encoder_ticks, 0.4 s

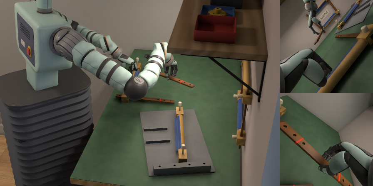R joints 36 63 -31 110 76 -73 47, 510 -261 117, 0 4 -100, 94 33 1, 17, tips 12 25 104, 20 54 105, 5 55 105. L joints 49 33 -65 111 37 -58 55, 423 -49 52, 16 -20 -97, -61 75 -26, 0, tips 18 -36 68, 15 -38 104, 5 -37 63. Torso joints 261. Base. Camera -465 -1657 1084, 43 73 -53, 86 -51 -1
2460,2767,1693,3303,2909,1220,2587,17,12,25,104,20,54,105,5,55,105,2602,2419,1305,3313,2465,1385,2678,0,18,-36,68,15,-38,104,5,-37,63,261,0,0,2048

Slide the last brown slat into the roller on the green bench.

2617,2603,1610,3129,2936,1206,2442,2,15,45,96,19,44,102,5,46,101,2602,2419,1305,3313,2465,1386,2678,0,18,-38,68,14,-40,105,5,-36,63,261,0,0,2048
